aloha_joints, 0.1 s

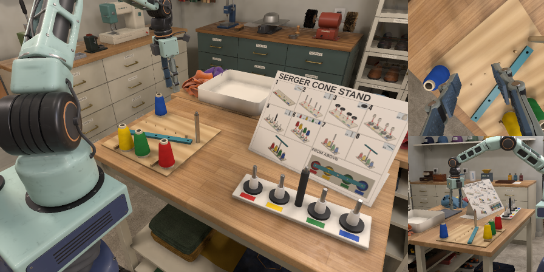R joints -42 47 -33 74 24 63 31, 600 217 193, 6 -4 -100, -40 -92 1, 56. Torso joints 408. Base. Camera -137 -479 597, 67 50 -54, 58 -81 -3
[-0.727, 0.828, -0.583, 1.290, 0.412, 1.101, 0.538, 0.40, 0.408, 0.000, 0.000, 0.000]

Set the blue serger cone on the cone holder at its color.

[-0.747, 0.924, -0.555, 1.112, 0.417, 1.152, 0.620, 0.40, 0.408, 0.000, 0.000, 0.000]
